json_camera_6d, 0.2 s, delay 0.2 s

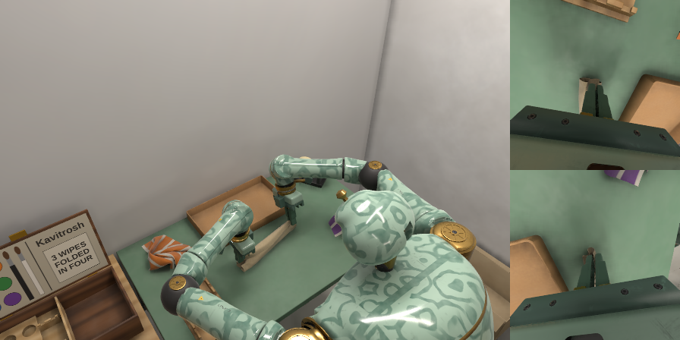R 129 176 1419, 19 88 43, 54 27 -80, 4. L -50 280 1299, 0 73 69, -58 -56 59, 2. Base. Camera 1087, -4 -77 -64
{"right": {"position": [0.129, 0.176, 1.419], "rotation": [0.817, -0.384, 0.431, 0.545, 0.267, -0.795], "gripper": 0.004}, "left": {"position": [-0.050, 0.280, 1.299], "rotation": [-0.812, 0.401, -0.424, -0.584, -0.556, 0.592], "gripper": 0.002}, "base": [0.000, 0.000, 0.000]}

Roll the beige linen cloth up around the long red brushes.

{"right": {"position": [0.126, 0.179, 1.429], "rotation": [0.817, -0.379, 0.435, 0.535, 0.214, -0.818], "gripper": 0.006}, "left": {"position": [-0.047, 0.288, 1.301], "rotation": [-0.813, 0.396, -0.427, -0.581, -0.600, 0.550], "gripper": 0.000}, "base": [0.000, 0.000, 0.000]}
